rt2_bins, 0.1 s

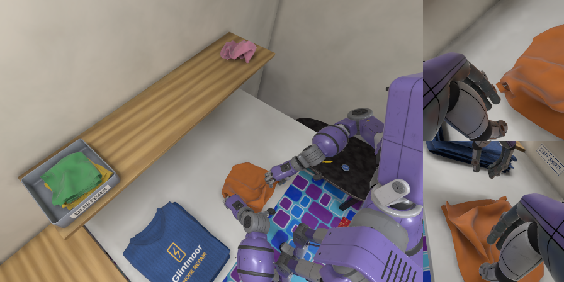R 342 -47 871, 0 8 -100, 66 75 6, 28, tips 15 25 124, 21 68 126, 4 69 125, -12 69 122. L 416 156 864, 5 -6 -100, -96 27 -7, 24, tips 15 -27 124, 21 -67 125, 4 -66 125, -12 -67 122. Base. Camera 305 451 1826, 36 -42 -83, -76 -65 0

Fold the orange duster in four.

0 127 137 128 127 128 140 180 128 128 128 128 128 128 128 128 128 128 128 128 134 128 128 128 128 126 190 128 128 128 128 128 128 128 128 128 128 128 128 128 128 128
